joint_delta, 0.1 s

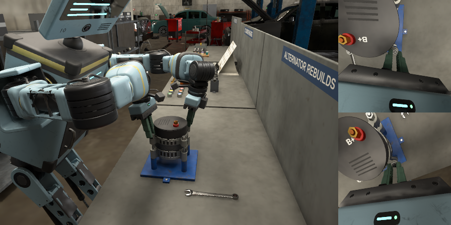R joints 124 35 -95 128 86 -90 108, 398 -123 999, 21 -6 -98, -25 -97 1, 12. L joints 116 -1 -87 57 99 -102 -135, 532 -19 1000, -20 6 -98, 25 97 0, 12. Torso joints 435. Base. Camera 568 -885 1397, -12 92 -38, 99 12 -2

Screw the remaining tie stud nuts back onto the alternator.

R492538501515492545279515 L493530502529522533702515 T502
